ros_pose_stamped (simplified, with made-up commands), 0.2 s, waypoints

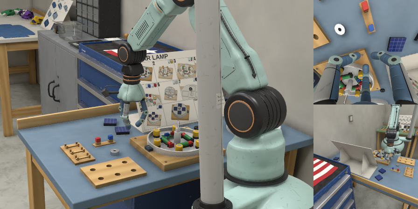R 471 27 79, -2 0 -100, 55 -84 -1, 30, tips 0 -23 147, 20 11 146, -20 12 147. Base. Camera -664 842 655, 73 -60 -34, -62 -78 4
pose: {position: {x: 0.4710, y: 0.0268, z: 0.0788}, orientation: {x: -0.958, y: -0.286, z: 0.008, w: 0.003}}
gripper: {position: 0.0304}
thumb: {thumb_x: 0.0000, thumb_y: -0.0231, thumb_z: 0.1468}
index: {index_x: 0.0201, index_y: 0.0114, index_z: 0.1464}
middle: {middle_x: -0.0201, middle_y: 0.0118, middle_z: 0.1466}
base: {forward: 0.0000, left: 0.0000, turn_left: 0.000}

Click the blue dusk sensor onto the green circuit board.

pose: {position: {x: 0.4943, y: 0.0579, z: 0.0703}, orientation: {x: -0.945, y: -0.327, z: 0.002, w: 0.005}}
gripper: {position: 0.0306}
thumb: {thumb_x: 0.0000, thumb_y: -0.0233, thumb_z: 0.1468}
index: {index_x: 0.0200, index_y: 0.0120, index_z: 0.1464}
middle: {middle_x: -0.0202, middle_y: 0.0119, middle_z: 0.1465}
